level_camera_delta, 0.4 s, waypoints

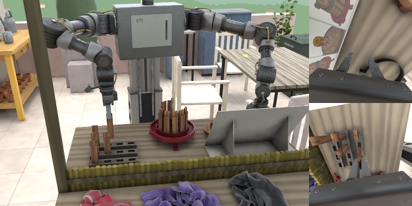R -223 617 1255, 0 100 0, -21 0 98, 8. L 524 751 1367, 0 100 0, -34 0 94, 48. Base. Camera 802, -1 41 91, 100 2 0

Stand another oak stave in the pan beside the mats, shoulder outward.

R623433566501456500492 L501500500 B500500500
